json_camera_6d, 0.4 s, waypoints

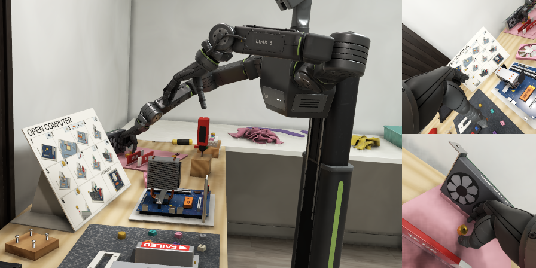R -311 73 1912, -6 98 20, -94 -13 32, 21, tips 13 16 104, 13 63 105, 6 37 63, -8 34 56, -18 33 50. L -40 -80 1189, -7 98 20, 95 12 -27, 81, tips 13 10 103, 18 -89 104, 3 -90 105, -11 -90 102, -24 -88 86. Base. Camera 513, 6 -98 -20
{"right": {"position": [-0.311, 0.073, 1.912], "rotation": [-0.336, 0.165, -0.927, -0.940, -0.126, 0.318], "gripper": 0.021, "thumb": [0.013, 0.016, 0.104], "index": [0.013, 0.063, 0.105], "middle": [0.006, 0.037, 0.063], "ring": [-0.008, 0.034, 0.056], "little": [-0.018, 0.033, 0.050]}, "left": {"position": [-0.040, -0.080, 1.189], "rotation": [0.292, -0.174, 0.940, 0.954, 0.122, -0.274], "gripper": 0.081, "thumb": [0.013, 0.010, 0.103], "index": [0.018, -0.089, 0.104], "middle": [0.003, -0.090, 0.105], "ring": [-0.011, -0.090, 0.102], "little": [-0.024, -0.088, 0.086]}, "base": [0.000, 0.000, 0.000]}

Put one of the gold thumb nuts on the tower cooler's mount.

{"right": {"position": [-0.312, 0.087, 1.915], "rotation": [-0.337, 0.165, -0.927, -0.939, -0.127, 0.318], "gripper": 0.021, "thumb": [0.013, 0.016, 0.104], "index": [0.013, 0.062, 0.106], "middle": [0.006, 0.037, 0.063], "ring": [-0.008, 0.034, 0.055], "little": [-0.018, 0.033, 0.049]}, "left": {"position": [-0.040, -0.080, 1.189], "rotation": [0.292, -0.175, 0.940, 0.954, 0.122, -0.273], "gripper": 0.081, "thumb": [0.013, 0.010, 0.103], "index": [0.018, -0.089, 0.104], "middle": [0.003, -0.090, 0.105], "ring": [-0.011, -0.090, 0.102], "little": [-0.024, -0.088, 0.086]}, "base": [0.000, 0.000, 0.000]}
